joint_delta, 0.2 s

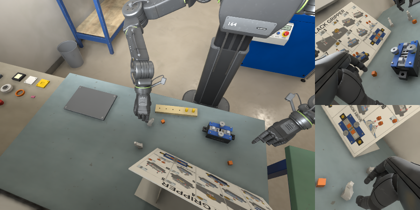R joints 51 64 -64 98 58 -48 24, 553 -312 74, 0 0 -100, 97 25 0, 16, tips 12 20 104, 13 59 106, 6 37 62, -8 34 56, -18 32 50. L joints 110 42 -145 108 -13 -6 121, 525 129 103, 8 -22 -97, -73 65 -21, 46, tips 12 1 104, 13 -79 106, 5 -37 62, -8 -34 55, -18 -33 50. Torso joints 781. Base. Camera 855 -162 677, -52 -17 -84, -30 95 -1

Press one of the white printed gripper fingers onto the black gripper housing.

R500500500500500500500499t500500500i500500500m500500499l500500500 L504502494507476488473501t500500500i500500500m500500500r500500500l500500500 B500500500
